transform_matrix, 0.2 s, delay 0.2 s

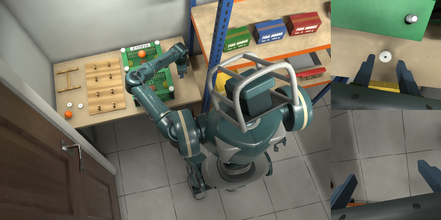R 56 -376 435, -29 -25 -92, -7 97 -24, 110. L 493 114 845, 0 0 -100, 100 -9 0, 40. Base. Camera -277 307 2205, 39 -4 -92, -23 -97 -5
right matrix: -0.954 -0.067 -0.293 0.056 0.008 0.968 -0.250 -0.376 0.300 -0.241 -0.923 0.435; gripper: 0.110
left matrix: 0.086 0.996 -0.002 0.493 0.996 -0.086 -0.003 0.114 -0.003 -0.002 -1.000 0.845; gripper: 0.040
base: 0.000 0.000 0.000

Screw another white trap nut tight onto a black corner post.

right matrix: -0.954 -0.067 -0.293 0.056 0.008 0.968 -0.249 -0.375 0.300 -0.240 -0.923 0.435
left matrix: 0.087 0.996 -0.001 0.493 0.996 -0.087 -0.003 0.114 -0.003 -0.001 -1.000 0.833
